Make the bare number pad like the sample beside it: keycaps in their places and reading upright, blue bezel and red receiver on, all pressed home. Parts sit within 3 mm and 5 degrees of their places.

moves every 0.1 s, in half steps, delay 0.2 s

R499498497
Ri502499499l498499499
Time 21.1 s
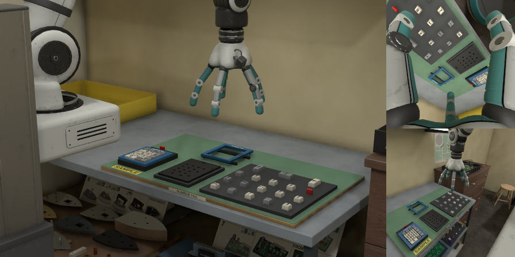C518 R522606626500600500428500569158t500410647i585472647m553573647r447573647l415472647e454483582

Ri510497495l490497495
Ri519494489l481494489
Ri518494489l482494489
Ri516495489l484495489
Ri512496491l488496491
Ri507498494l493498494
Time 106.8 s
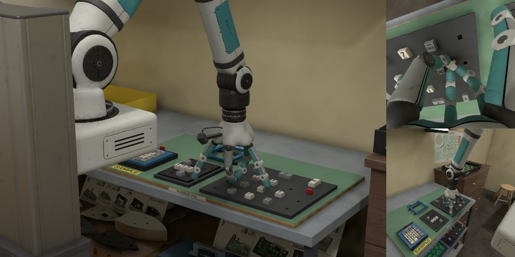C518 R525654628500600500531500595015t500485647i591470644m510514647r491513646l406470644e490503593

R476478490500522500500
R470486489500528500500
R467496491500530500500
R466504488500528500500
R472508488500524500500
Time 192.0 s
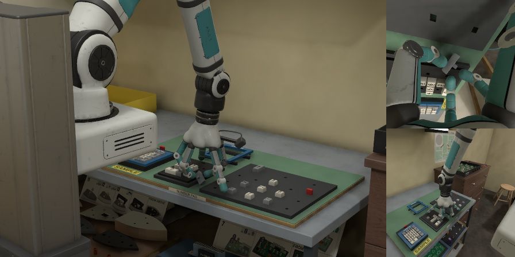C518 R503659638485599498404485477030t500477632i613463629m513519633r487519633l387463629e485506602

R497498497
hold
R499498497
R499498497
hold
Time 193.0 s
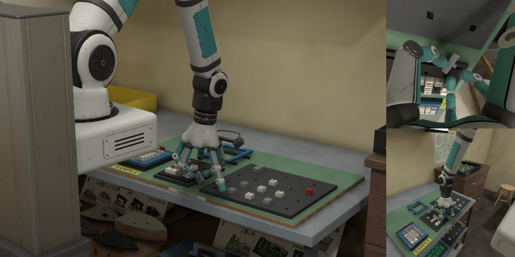C518 R502659638487599499404487477030t500477632i613463629m513519633r487519633l387463629e484506602

R506498492503500493500t500499500i500500499m500499500r500499500l500501500
Rt500501499i499500500m499498499r501498499l500501500
Rt500503499i497501502m498498499r502497499l502501502
Rt500500501i501499499m500500501r500500501l499499499
Rt500503501m498498501r502498501
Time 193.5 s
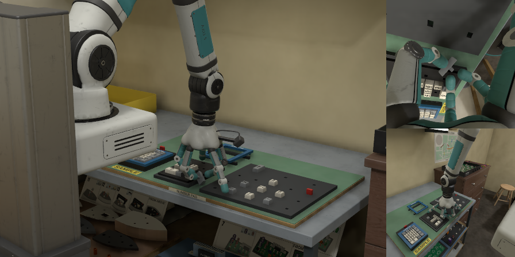C518 R504659636493600502403494477025t500479632i611464630m512516632r488516632l388464630e483504601

Rt500503501m498497501r502497501
Rt500504500m497496500r503496500
Rt500505500m497496500r503496500
Rt500504500m497496500r503496500
Rt500504500m497496500r503496500
Rt500501500m500499500r501499500
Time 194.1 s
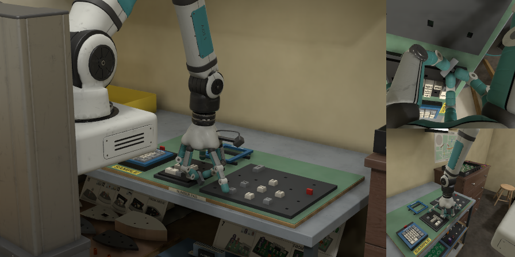C518 R504659636493600501403494477013t500485632i612463629m508512633r492511633l387463629e483504601

Rt500503497i499501501m499498497r502498497l501500501
Rt500505496i496502504m498497496r503496496l504501503
Rt500506495i494502505m497496496r503495495l507502506
Rt500504497i494502505m498498498r502495496l506502505
Rt500503498i494502505m499499500r502496497l506502505
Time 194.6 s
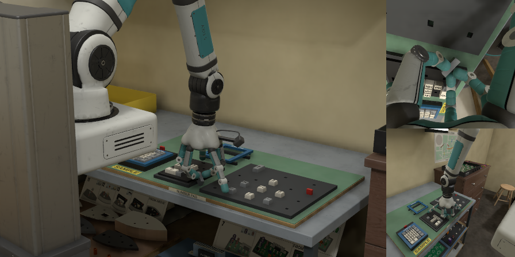C518 R504659636493600501403494477010t500486632i611464631m507509631r492512633l390464631e483504601

Ri494502505l506502505
Ri494502504l506502505
Ri494502504l506502504
Ri494502504l504502502
R501496498i493502504l501501501
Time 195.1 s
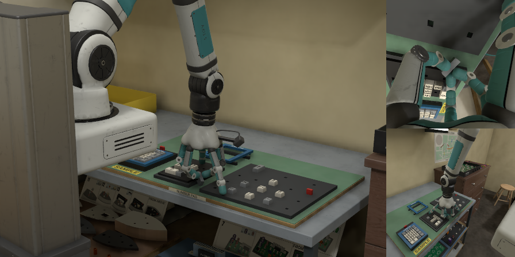C518 R504659636493600501403494477010t500486632i601467638m507509631r492511633l398466638e483504601

R499494497i493502504l504501502
R499492497
R501490498t500504498i495502503m499498499r502495497l502501501
R501488498l503501501
R502486494500506500500t500504497i497501502l504502502
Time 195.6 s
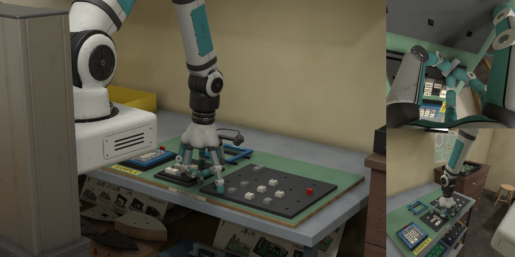C518 R504658636493600501403494477010t500486633i593469643m507509631r492511633l405469642e483503600

R506488492499514497500
R512490486500524496500m499498498l504502502
R519494480500538496500
R523496475500548494500
R524496473499552491500t500505496r502494496l502500501
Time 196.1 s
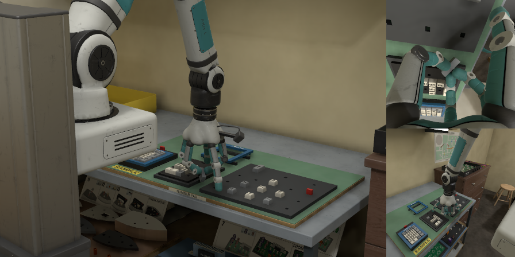C518 R506655635496600502400496491009t500486633i590471645m507509631r492511633l409471644e482501598

R524498473499552491500m498497498
R526500474499552493500t500506496
R526502474496552494500
R523502475496552494500
R520502478496544494500
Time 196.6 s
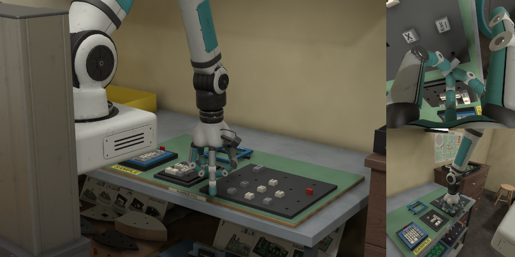C518 R513655628503600501408503539009t500486633i590471645m506509631r492511633l411471645e484500595

R515502485498530495500
R508502490497518497500
hold
Rt500504497m499498499r502495497l499500500
Ri500500499l499500499
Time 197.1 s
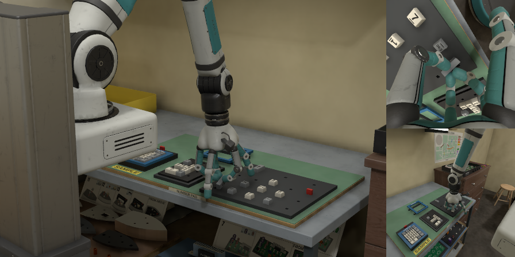C518 R517656624507600496424508565009t500486633i590471645m506509632r492511633l411471645e486501595

hold
R501500498500504500500i501500499m499498498l499500499
R501502498502514501500
R499504497502516501500
R500504496
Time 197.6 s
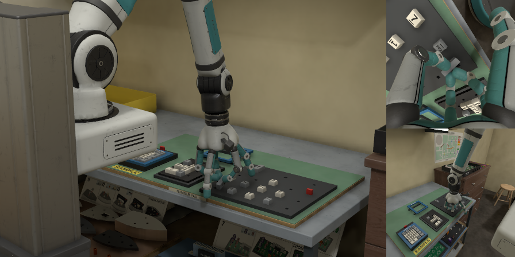C518 R517657624507600496426508567009t500486633i590471644m506509632r492511634l410471645e486501595

R498504495
R496506494t500505496r502495496
R496506494i499500501m500497498r503495496
R498506495t500506496l501500501
R498504495
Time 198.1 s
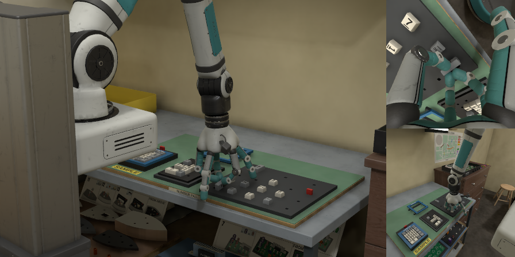C518 R517658624507600496430507571009t500486633i590471644m506509631r491510633l410471644e486502595

R498502495m500496499
hold
hold
R499498497500498500500
R501498498500494500500
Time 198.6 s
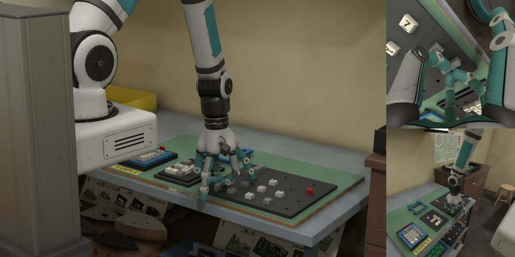C518 R517658623507600496430507571009t500486633i590471645m506509631r492510633l411471645e487502596

R502498496501486498500
R500498496501482498500
R500500496500488500500
Rt500505496m501497499r503497497
Rt500502499m500499500r501499499
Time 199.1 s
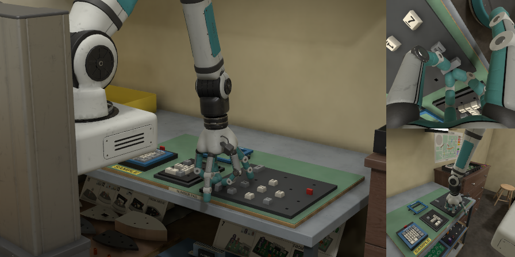C518 R517658623508600497423508563008t500486633i590471645m506509631r492509633l411471645e486502595

R499500497t500499500m500501500r500501500
Rm501501500r499501500
Rt500498500
Rm501502500r499501500
Rt500497500i504499498m502503501r498503500l496499498
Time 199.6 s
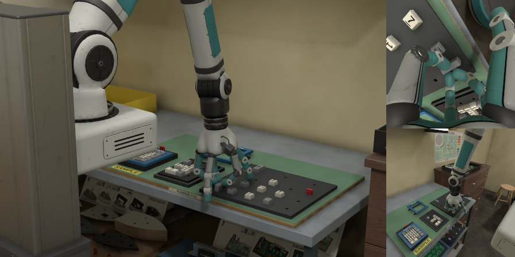C518 R517659623507600496423508563010t500485633i590471645m506509631r491510633l411471645e487502596

Rt500497499i513496492m503504501r498504500l487496492
Ri515495491m503503501l484495490
Ri514495490l485495490
Ri512496491m502501501r500501500l489496492
Ri509497493m501501501l492497493
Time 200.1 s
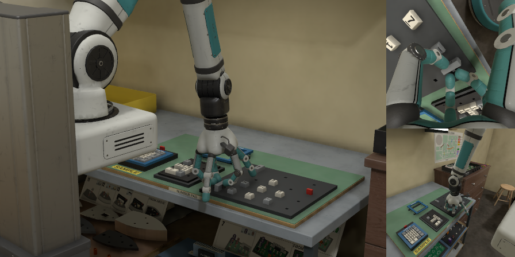C518 R517659623507600496423508563018t500482633i602467638m509513632r489514633l399467638e487502596

Rl494498495
hold
Ri502500498
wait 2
R502496496503498503500i503499497
R501492498505498509500
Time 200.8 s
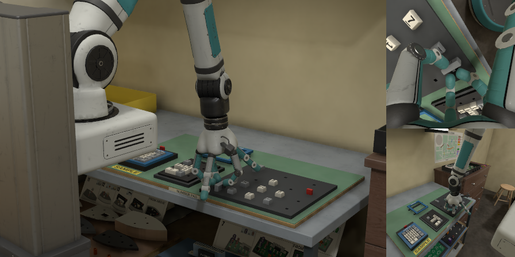C518 R517659623507600496423508563020t500482633i611464631m510514632r489514633l387463629e487502596

R499488497504500510500
R495490502505500509500
R488492508
R482496512501500503500
R483500510
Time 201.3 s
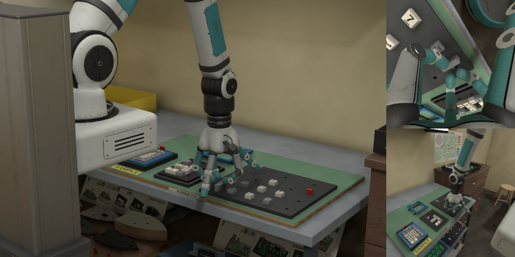C518 R516657623501600500422501563020t500482633i612464630m510514632r489514633l387463629e488501593

R489504506
R496504500
R499504497
R496502500
R492500503
